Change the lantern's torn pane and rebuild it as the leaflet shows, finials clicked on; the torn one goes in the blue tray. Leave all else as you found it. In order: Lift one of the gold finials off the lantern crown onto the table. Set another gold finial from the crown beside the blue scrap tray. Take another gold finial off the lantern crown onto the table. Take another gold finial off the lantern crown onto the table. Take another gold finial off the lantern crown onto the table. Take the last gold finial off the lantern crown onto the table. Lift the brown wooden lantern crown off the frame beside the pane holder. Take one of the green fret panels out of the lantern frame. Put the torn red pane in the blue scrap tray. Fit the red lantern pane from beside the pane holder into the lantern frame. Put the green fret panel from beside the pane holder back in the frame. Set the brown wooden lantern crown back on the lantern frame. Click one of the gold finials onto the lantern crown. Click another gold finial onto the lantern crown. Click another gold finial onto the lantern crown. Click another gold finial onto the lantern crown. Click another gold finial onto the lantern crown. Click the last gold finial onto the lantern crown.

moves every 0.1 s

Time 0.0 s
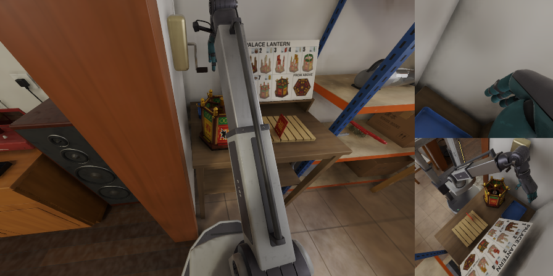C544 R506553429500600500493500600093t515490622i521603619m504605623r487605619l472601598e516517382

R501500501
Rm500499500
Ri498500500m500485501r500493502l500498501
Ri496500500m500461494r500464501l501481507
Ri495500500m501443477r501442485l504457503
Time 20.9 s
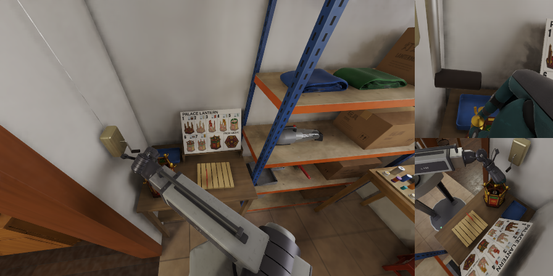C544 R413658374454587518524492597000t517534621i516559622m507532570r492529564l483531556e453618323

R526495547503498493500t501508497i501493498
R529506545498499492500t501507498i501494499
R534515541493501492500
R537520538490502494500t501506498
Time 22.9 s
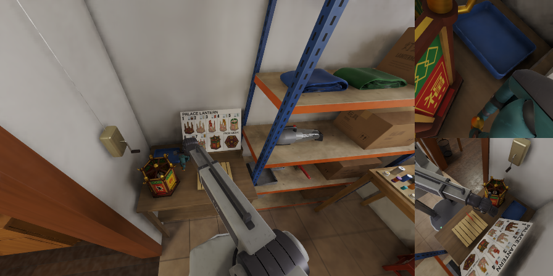C544 R457701384499586450452544576000t516533622i516558622m507532572r492529565l483531557e485641368

R510512490495483507500
R510511491496484509500
R510511492497484510500
R510509492498484511500
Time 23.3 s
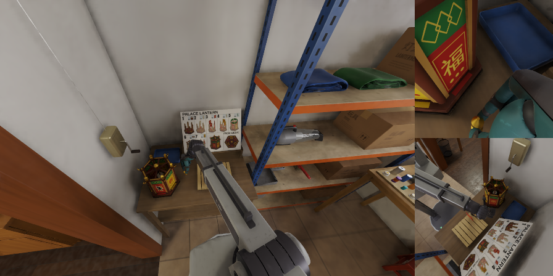C544 R461705379501583445430540559000t516533622i516558622m507532572r492529565l483531557e492648371

R509509493498485511500
R509508494499486511500
R509507494500486512500
R508506494501487513500
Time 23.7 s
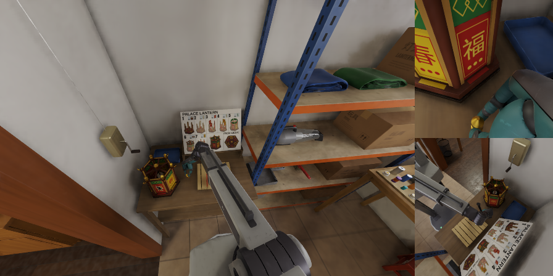C544 R464709376499583444413527542000t516533622i516558622m507532572r492529565l483531557e499654373

R508505496502488514500
R507506497502489513500
R506507498503491512500
R504510499502495507500
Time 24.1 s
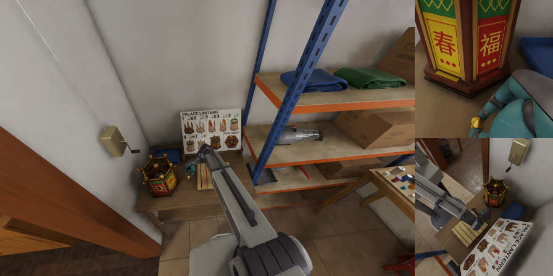C544 R467712375492584447404509528000t516533622i516558622m507532572r492529565l483531557e505660374

R502512500
R501508501499500500500
hold
hold
